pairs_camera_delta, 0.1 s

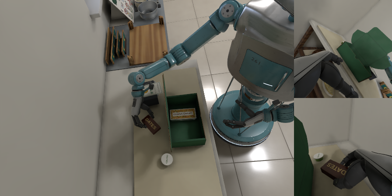R 5 117 999, 59 70 39, -64 71 -30, 46, tips 15 15 124, 21 77 125, 4 75 125. L 417 68 975, -75 -43 50, 55 -83 10, 96, tips 15 12 123, 21 -106 124, 4 -106 125. Base. Camera 1001, -16 -49 -85

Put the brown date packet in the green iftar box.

R: position x=-4 y=-11 z=-18 rotation rx=+0.1 ry=+0.2 rz=+0.4 grip=-15 thumb thumb_x=+1 thumb_y=+11 thumb_z=-2 index index_x=+0 index_y=-7 index_z=-1 middle middle_x=+0 middle_y=-3 middle_z=+0 | L: position x=+0 y=+0 z=+0 | base forward=+0 left=+0 turn_left=+0.0
